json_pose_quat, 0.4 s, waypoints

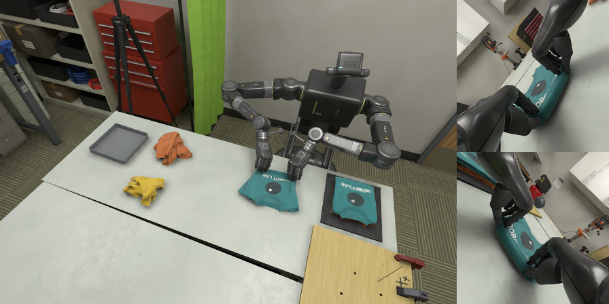R 549 -231 34, 34 1 -94, 82 49 30, 0, tips 17 40 125, 21 54 127, 2 49 126, -12 47 122, -28 49 109. L 545 -97 34, 34 2 -94, -85 44 -30, 2, tips 16 -36 125, 22 -54 127, 5 -53 127, -13 -47 122, -28 -49 110. Base. Camera 1385 -140 1026, -65 -21 -73, -34 94 2
{"right": {"position": [0.549, -0.231, 0.034], "rotation": [0.147, 0.495, 0.852, 0.092], "gripper": 0.000, "thumb": [0.017, 0.040, 0.125], "index": [0.021, 0.054, 0.127], "middle": [0.002, 0.049, 0.126], "ring": [-0.012, 0.047, 0.122], "little": [-0.028, 0.049, 0.109]}, "left": {"position": [0.545, -0.097, 0.034], "rotation": [0.152, -0.522, 0.836, -0.084], "gripper": 0.002, "thumb": [0.016, -0.036, 0.125], "index": [0.022, -0.054, 0.127], "middle": [0.005, -0.053, 0.127], "ring": [-0.013, -0.047, 0.122], "little": [-0.028, -0.049, 0.110]}, "base": [0.000, 0.000, 0.000]}

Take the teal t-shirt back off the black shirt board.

{"right": {"position": [0.549, -0.230, 0.035], "thumb": [0.019, 0.074, 0.109], "index": [0.020, 0.034, 0.118], "middle": [0.005, 0.038, 0.121], "little": [-0.028, 0.050, 0.109]}, "left": {"gripper": 0.000, "thumb": [0.019, -0.071, 0.109], "index": [0.019, -0.032, 0.117], "middle": [0.005, -0.040, 0.120]}}
